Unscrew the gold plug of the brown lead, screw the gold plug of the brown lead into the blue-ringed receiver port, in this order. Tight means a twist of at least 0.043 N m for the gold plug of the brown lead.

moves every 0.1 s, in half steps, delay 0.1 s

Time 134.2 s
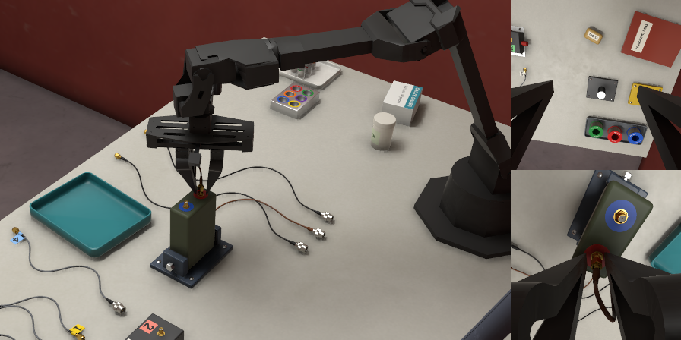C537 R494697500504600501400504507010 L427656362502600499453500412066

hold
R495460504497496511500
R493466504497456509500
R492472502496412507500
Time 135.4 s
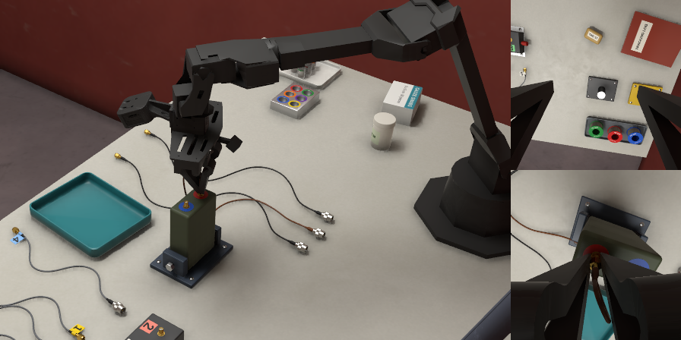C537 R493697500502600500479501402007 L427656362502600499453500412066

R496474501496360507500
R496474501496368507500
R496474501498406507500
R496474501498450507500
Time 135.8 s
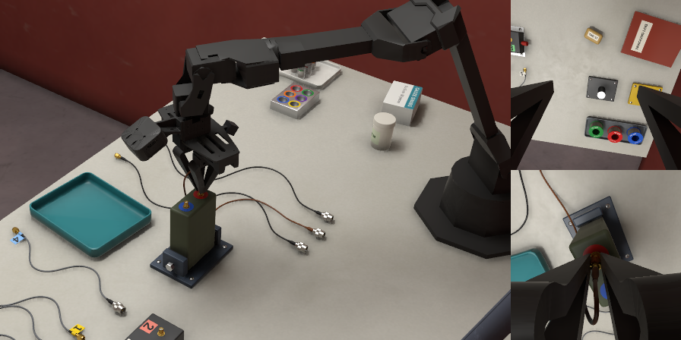C537 R493697499502600499563498423007 L427656362502600499453500412066

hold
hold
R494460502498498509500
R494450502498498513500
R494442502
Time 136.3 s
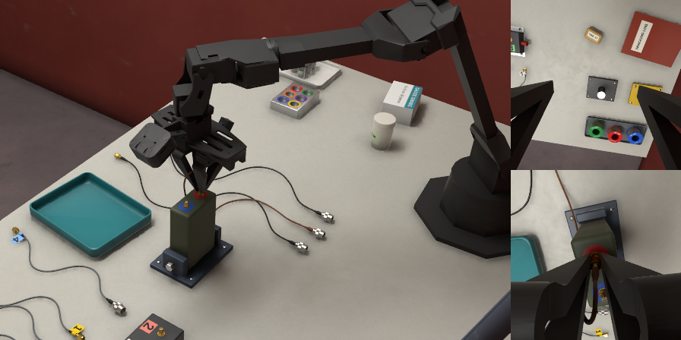C537 R494697499503600499573498432007 L427656362502600499453500412066

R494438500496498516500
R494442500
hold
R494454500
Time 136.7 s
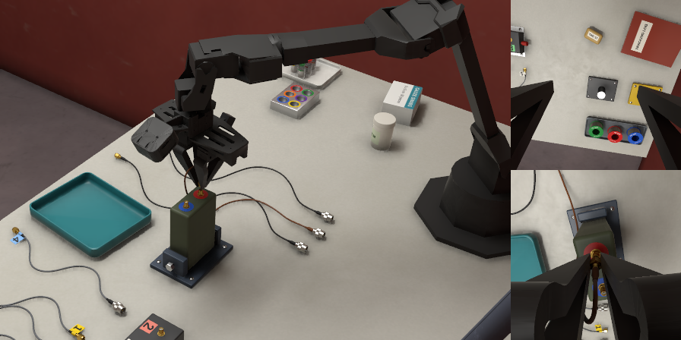C537 R494695499501600499573498432007 L427656362502600499453500412066

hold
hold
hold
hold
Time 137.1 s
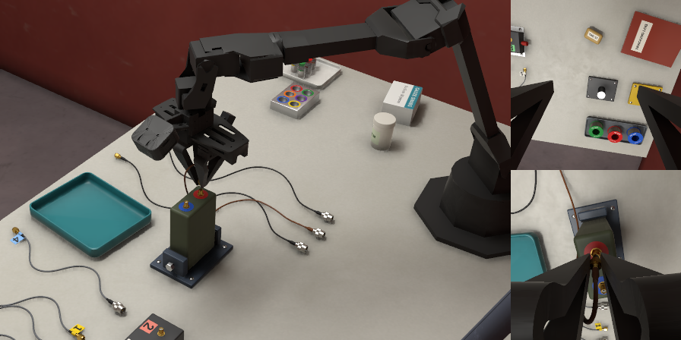C537 R494695499501600499573499432008 L427656362502600499453500412066

R490464488497500509500
R485472477
R478474467498498507500
R475484459497498505500
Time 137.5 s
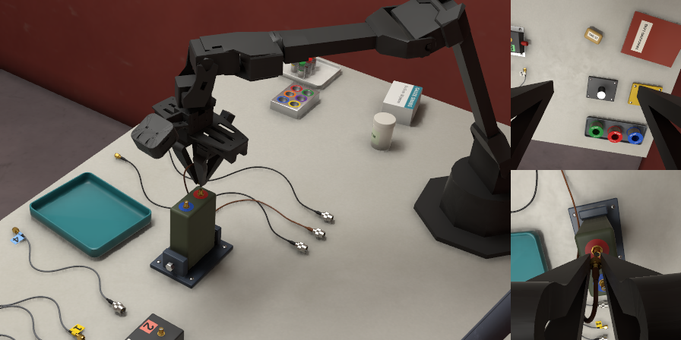C537 R493693499500600499573499432007 L427656362502600499453500412066

R477488457
R478488463
R481486470
R484484475
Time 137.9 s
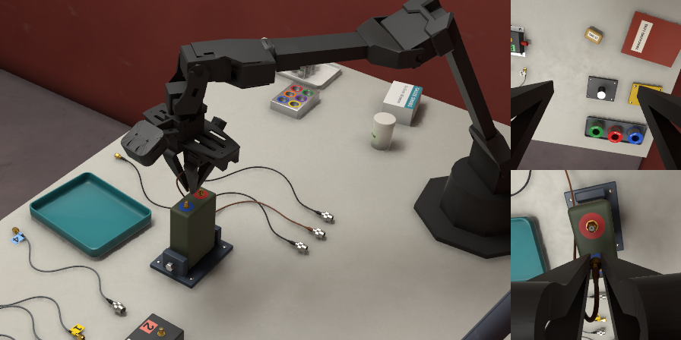C537 R490694494500600498574499433007 L427656362502600499453500412066

hold
hold
hold
hold
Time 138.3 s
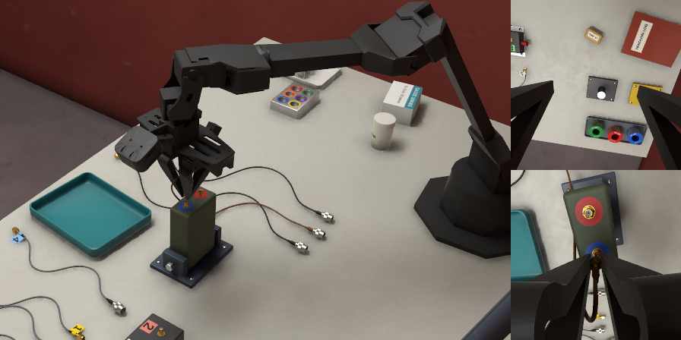C537 R489694492500600498574499433007 L427656362502600499453500412066

hold
hold
R496488493499500502500
R496494493498500501500
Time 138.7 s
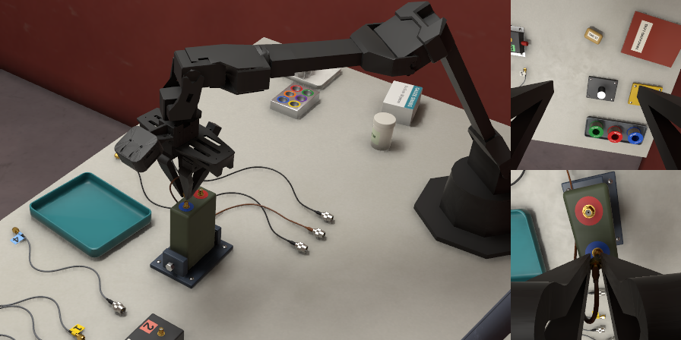C537 R488694492500600498574499433007 L427656362502600499453500412066

R496496493
hold
hold
hold
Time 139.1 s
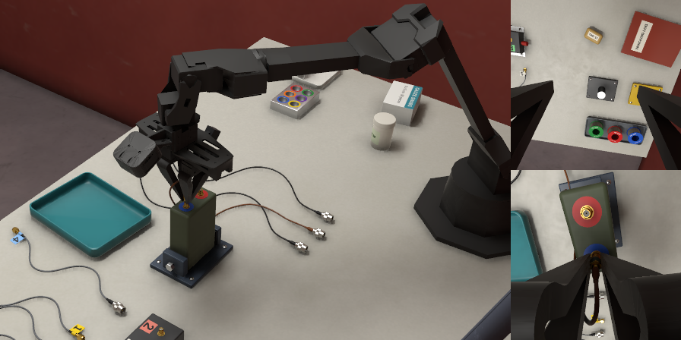C537 R489696492502600499574498433007 L427656362502600499453500412066

hold
hold
hold
R494488495499500502500
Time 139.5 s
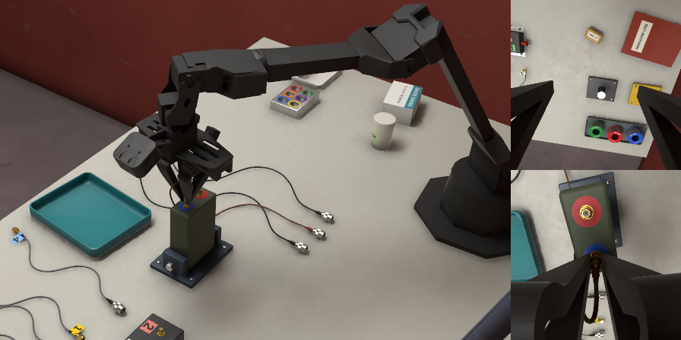C537 R489696492502600498574498433007 L427656362502600499453500412066

R494494493
hold
R494488495
hold
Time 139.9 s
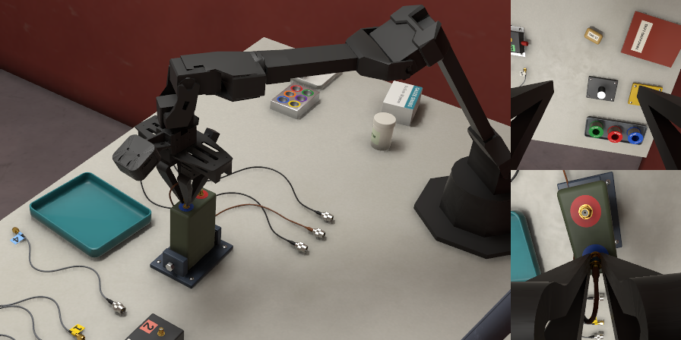C537 R489697492502600499574497433007 L427656362502600499453500412066

hold
R495486497499546502500
R495486497501592502500
R496486499501628502500
R496486499501638502500
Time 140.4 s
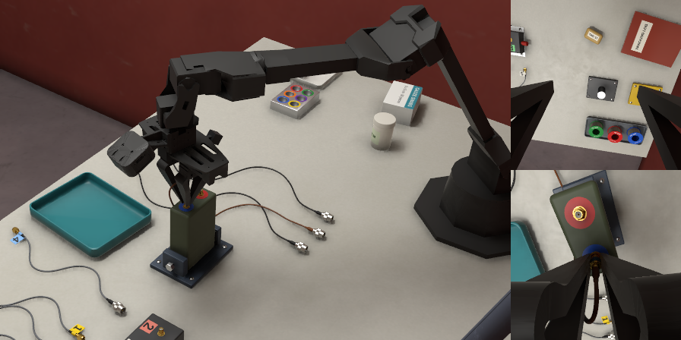C537 R489697492502600499558498418007 L427656362502600499453500412066

R496486499502640501500
R496486499503642503500
R496486499503642503500
R498486499503640503500
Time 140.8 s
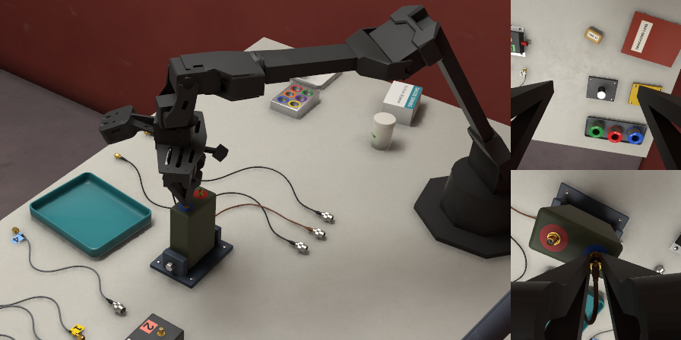C537 R488697492502600499480500402007 L427656362502600499453500412066

R498484499501640504500
R498480499501640504500
R499476498501640504500
R499472498500634506500
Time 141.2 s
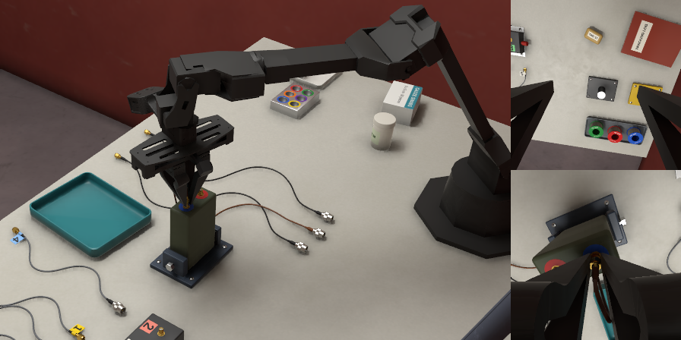C537 R489697493503600500415503448007 L427656362502600499453500412066

R499472496500596506500
R497470497498552507500
hold
hold
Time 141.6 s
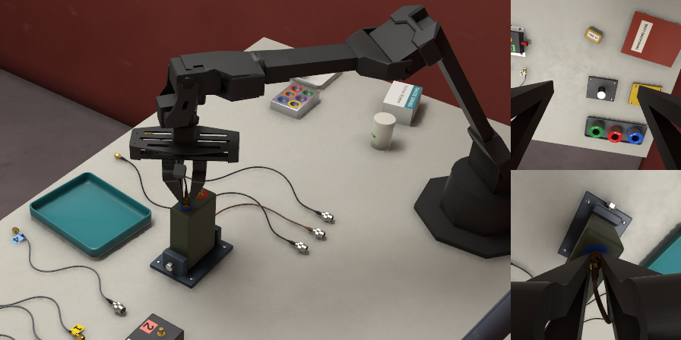C537 R489697493504600500400504504007 L427656362502600499453500412066

R497470497498502507512
hold
hold
hold
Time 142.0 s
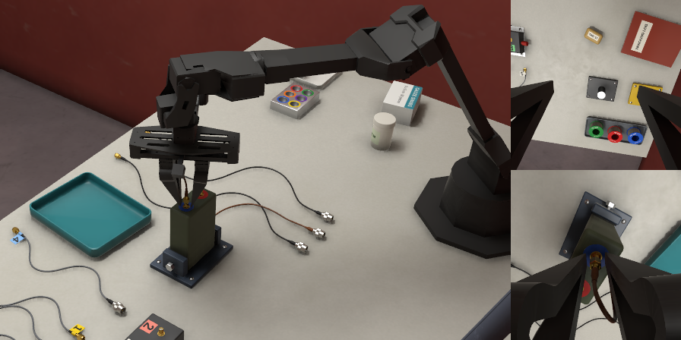C537 R489697493504600500400504508019 L427656362502600499453500412066

R496468495497474509500
R496464495497426511500
R496460493495382512500
R496460493495356512500
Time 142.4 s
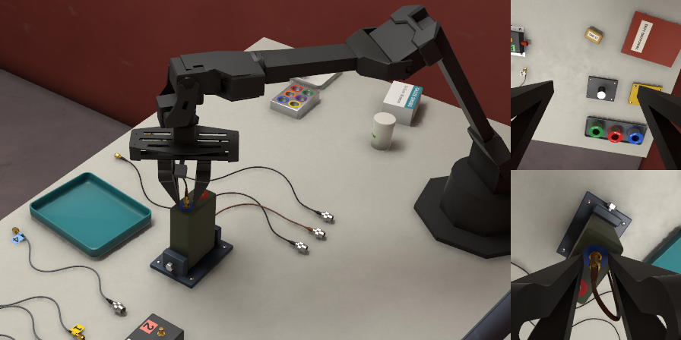C537 R489697493503600500400503494019 L427656362502600499453500412066

R496458493495348512500
R496458493495346512500
R496460493495346512500
R498458492495346512500
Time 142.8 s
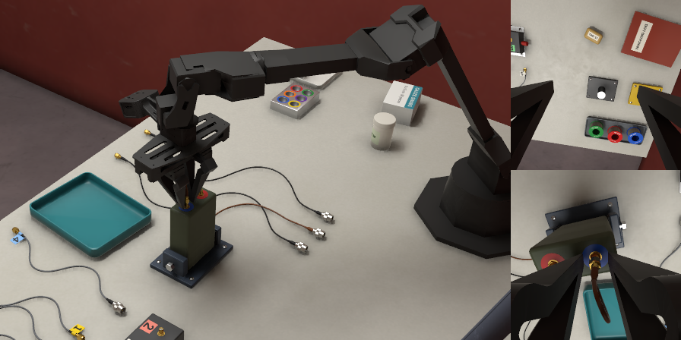C537 R488697493502600500439501421019 L427656362502600499453500412066

R498458492495346512500
R498458492495346512500
R500458492495348512500
R500458492495348512500
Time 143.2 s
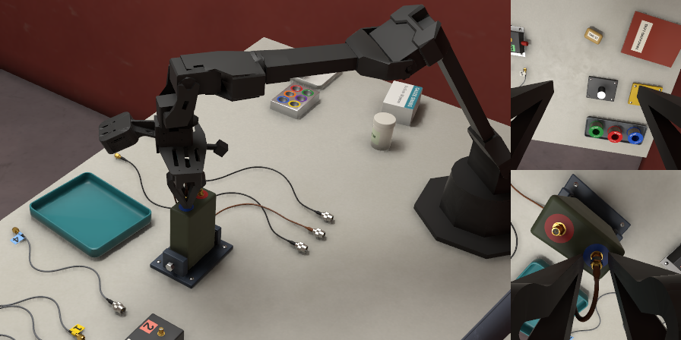C537 R488697492502600499524499403019 L427656362502600499453500412066

R502460493495346510500
R502464493495346510500
R502466493496372507500
R501466496496420507500
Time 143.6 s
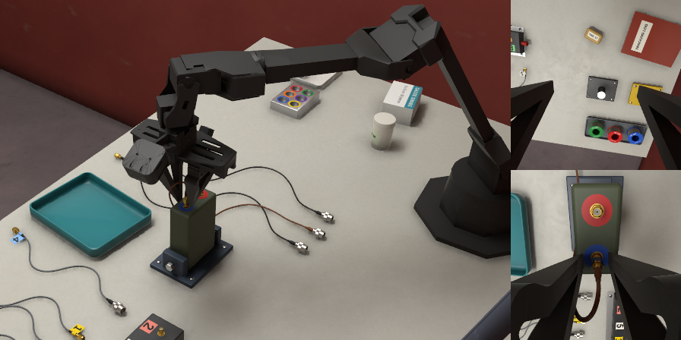C537 R489697492502600498591497458019 L427656362502600499453500412066

hold
hold
hold
hold
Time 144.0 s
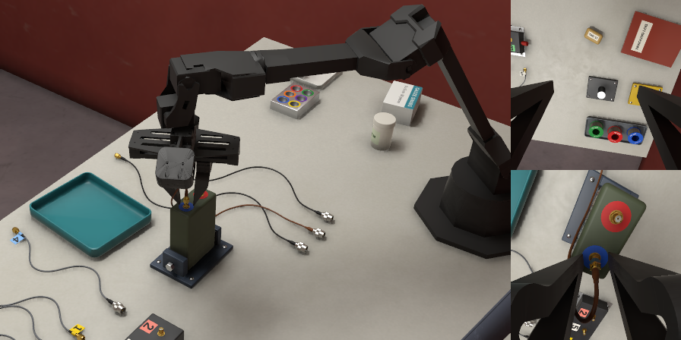C537 R489697492504600498599496491019 L427656362502600499453500412066

hold
R496466495497498509500
R496466495497498509481
hold
hold
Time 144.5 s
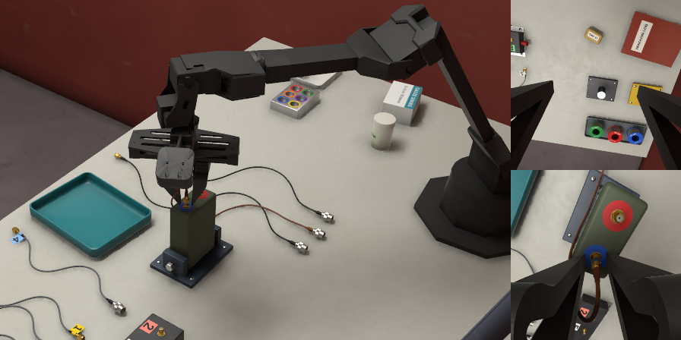C537 R489697492503600498600497491011 L427656362502600499453500412066

hold
R496466495497506509500
R496466495496548507500
R494466495498598507500
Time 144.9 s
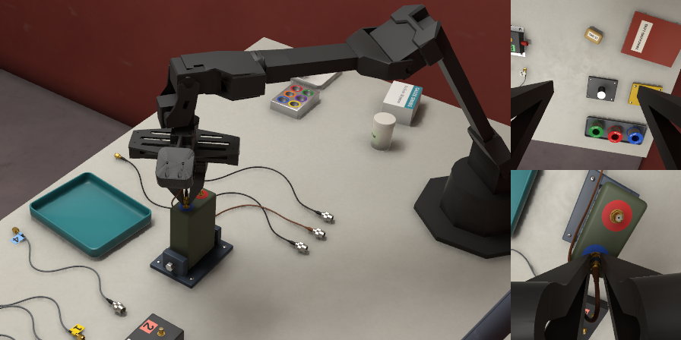C537 R489697492503600498599497489007 L427656362502600499453500412066

R493468496498634507500
R493468498500648506500
R493468498500652506500
R494468500500652506500
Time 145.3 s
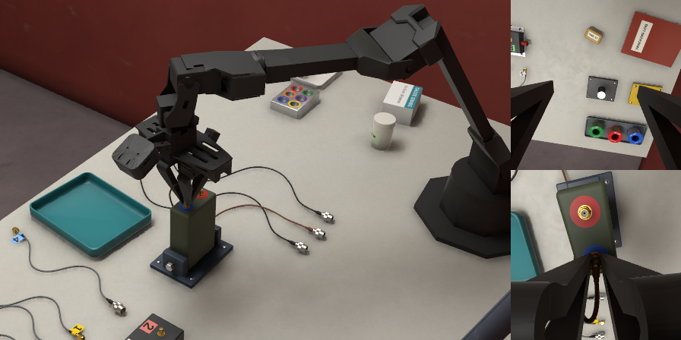C537 R489697492502600498565497424007 L427656362502600499453500412066

R494468500500652506500
R496468499500652506500
R495468497500654506500
R495468497500654506500
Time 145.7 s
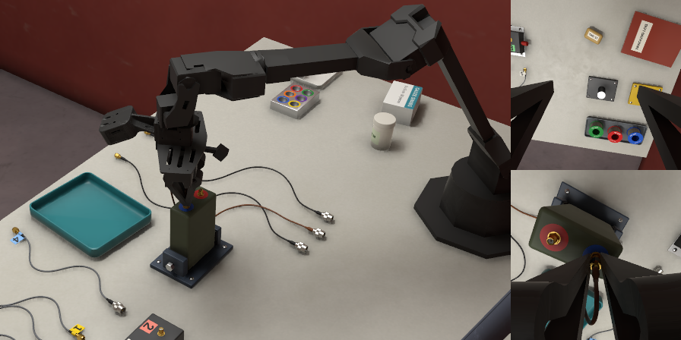C537 R488697492502600499481499402007 L427656362502600499453500412066

R495468497500652506500
R496468495500652506500
R496468495500652506500
R496468495500644506500
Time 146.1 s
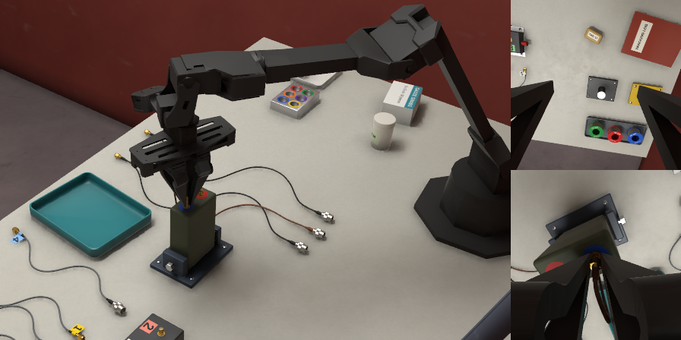C537 R489697493503600500411502454007 L427656362502600499453500412066

R496468495498602507500
hold
hold
hold
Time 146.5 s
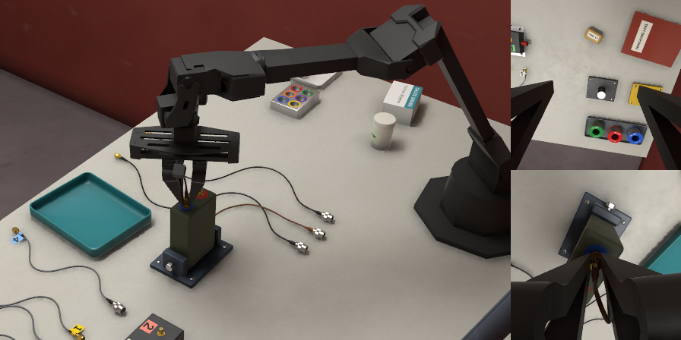C537 R489697493503600500400503506007 L427656362502600499453500412066

R494468493497502509512
hold
hold
R496468495
